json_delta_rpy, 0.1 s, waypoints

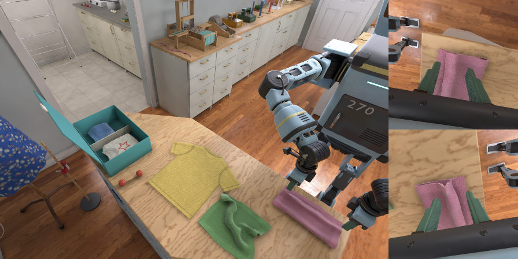R 469 -95 85, 0 0 -100, -100 0 0, 46. L 471 121 85, 0 1 -100, 100 -1 0, 46. Base. Camera 1064 -94 818, -51 -50 -70, -71 71 0

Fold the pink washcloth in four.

{"right": {"position": {"x": 0.7, "y": 0.3, "z": 29.3}, "rotation": {"roll": -0.3, "pitch": 0.1, "yaw": 0.2}}, "left": {"position": {"x": 0.0, "y": 0.3, "z": 29.7}, "rotation": {"roll": -0.1, "pitch": 0.3, "yaw": -0.1}}, "base": {"forward": 0.2, "left": 0.0, "turn_left": 0.0}}
